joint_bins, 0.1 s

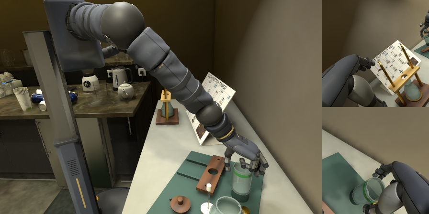R joints 71 81 -121 79 29 -20 95, 420 -640 966, 0 0 -100, 79 -61 0, 66, tips 15 7 124, 24 87 125, 6 87 125, -10 40 66, -21 39 60. L joints -17 48 20 120 108 -60 -47, 405 256 1191, 20 -52 -83, -53 65 -54, 96, tips 15 12 123, 21 -106 124, 4 -106 125, -13 -107 122, -28 -104 102. Torso joints 925. Camera 27 -992 1383, 34 86 -37, 92 -39 -7

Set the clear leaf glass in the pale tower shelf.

128 128 128 128 128 128 128 149 128 128 128 128 128 128 128 128 128 128 128 128 128 128 128 128 128 129 128 128 128 128 255 128 128 128 128 128 128 128 128 128 128 128 128 128 128 128 128
